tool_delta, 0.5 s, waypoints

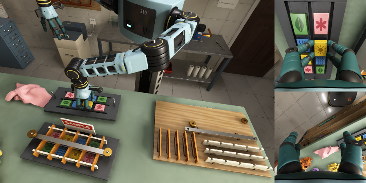R -421 404 759, 0 100 0, 80 0 -60, 112, tips 19 -66 131, 19 66 131, -19 66 131, -19 -66 131. L -207 592 428, 0 100 0, -11 0 -99, 29, tips 18 23 130, 19 -22 131, -19 -21 131, -19 23 131. Base. Camera 1500, 6 75 66, 100 -7 0

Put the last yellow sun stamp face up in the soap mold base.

Rt500500500i500500500m500500500r500500500 L502500500500500500485t500490497i500514495m500515495r500483494 B500500500
